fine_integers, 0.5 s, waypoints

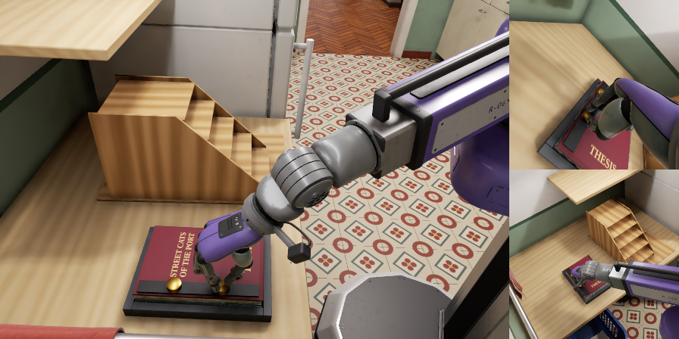R 456 464 67, -1 0 -100, 87 49 0, 5, tips 13 37 120, 23 58 122, 6 57 121, -8 29 66, -17 30 58. Base. Camera 288 774 576, 29 -73 -62, -92 -40 4
45570,46396,6652,-15773,-27110,30,525,1270,3737,11979,2307,5800,12194,593,5725,12126,-788,2908,6572,-1675,3049,5777,0,0,0

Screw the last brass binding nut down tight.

45615,46532,6374,-25886,-17833,43,0,1651,4917,11563,2261,5491,12105,574,5284,11936,-804,2916,6332,-1635,3053,5767,-1,2,0
